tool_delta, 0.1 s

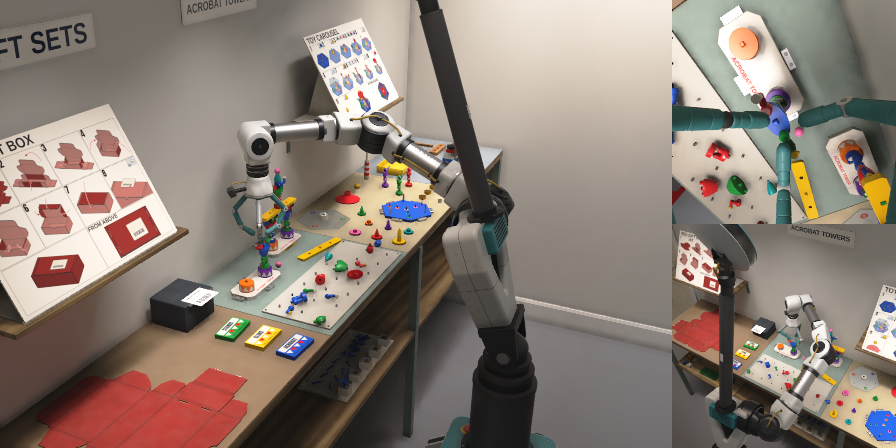R -206 901 1912, 0 100 0, -10 0 100, 31, tips 0 -22 167, 19 11 168, -19 11 168. Camera 1002, 0 40 91, 100 0 0

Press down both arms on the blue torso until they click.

R500500508500500500500t500500500i500500500m500500500
